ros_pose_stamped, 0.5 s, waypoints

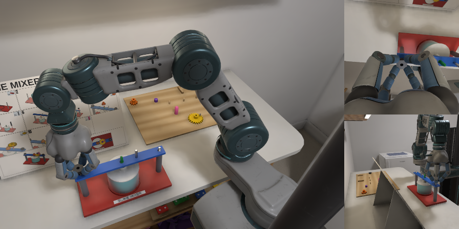R 339 453 150, 0 0 -100, -64 -77 0, 22, tips 0 -21 157, 21 0 156, 0 21 157, -20 0 157. Base. Camera -136 425 736, 66 -34 -66, -41 -91 6
pose: {position: {x: 0.3390, y: 0.4531, z: 0.1504}, orientation: {x: -0.940, y: 0.341, z: -0.001, w: 0.001}}
gripper: {position: 0.0222}
thumb: {thumb_x: 0.0000, thumb_y: -0.0207, thumb_z: 0.1568}
index: {index_x: 0.0212, index_y: 0.0000, index_z: 0.1563}
middle: {middle_x: 0.0000, middle_y: 0.0205, middle_z: 0.1568}
ring: {ring_x: -0.0201, ring_y: 0.0000, ring_z: 0.1567}
base: {forward: 0.0000, left: 0.0000, turn_left: 0.000}

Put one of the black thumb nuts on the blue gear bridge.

pose: {position: {x: 0.3395, y: 0.4526, z: 0.1385}, orientation: {x: -0.940, y: 0.341, z: -0.001, w: 0.000}}
gripper: {position: 0.0071}
thumb: {thumb_x: 0.0000, thumb_y: -0.0111, thumb_z: 0.1526}
index: {index_x: 0.0077, index_y: 0.0000, index_z: 0.1498}
middle: {middle_x: -0.0010, middle_y: 0.0045, middle_z: 0.1488}
ring: {ring_x: -0.0051, ring_y: 0.0000, ring_z: 0.1497}
